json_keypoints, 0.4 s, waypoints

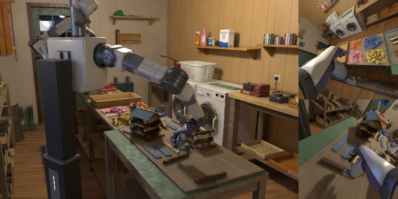R 306 -459 83, -19 7 -98, 34 94 0, 29, tips 15 25 124, 24 69 125, 7 69 125, -10 40 66, -21 39 60. L 480 380 611, 0 0 -100, -100 0 0, 96, tips 15 12 123, 21 -106 124, 4 -106 125, -13 -107 122, -28 -104 102. Base. Camera -917 -1132 685, 79 56 -23, 58 -82 0
{"right": {"points": [328.8, -467.9, 200.6, 298.2, -482.6, 82.9, 314.8, -436.2, 83.1], "thumb": [14.7, 24.9, 124.2], "index": [23.7, 69.0, 125.5], "middle": [6.6, 69.2, 125.4], "ring": [-9.8, 40.2, 65.8], "little": [-21.4, 38.7, 60.0]}, "left": {"points": [480.0, 379.7, 731.2, 422.0, 379.5, 611.2, 538.0, 379.6, 611.2], "thumb": [15.1, 12.0, 123.1], "index": [21.1, -105.6, 124.2], "middle": [4.0, -106.2, 125.3], "ring": [-12.6, -106.9, 121.5], "little": [-28.2, -104.4, 102.2]}, "base": [0.0, 0.0, 0.000]}

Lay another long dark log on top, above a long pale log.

{"right": {"points": [320.2, -466.1, 146.2, 285.9, -479.8, 29.3, 302.4, -433.2, 29.5], "thumb": [14.6, 25.0, 124.2], "index": [23.7, 69.4, 125.6], "middle": [6.5, 69.6, 125.5], "ring": [-9.8, 40.3, 65.8], "little": [-21.1, 38.6, 60.1]}, "left": {"points": [480.0, 379.8, 731.2, 422.0, 379.6, 611.2, 538.0, 379.7, 611.3]}, "base": [-0.1, 0.0, 0.000]}
